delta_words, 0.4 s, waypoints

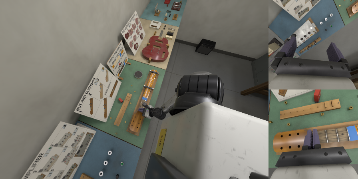R 55 801 172, -73 62 28, 36 0 93, 4. L -261 356 -362, -18 95 25, 93 8 36, 94. Base. Head -69 66. Camera 890, 0 91 41, 100 0 0

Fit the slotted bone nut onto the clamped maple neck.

R down 3 close 4 L right 0 B500500500 E500500
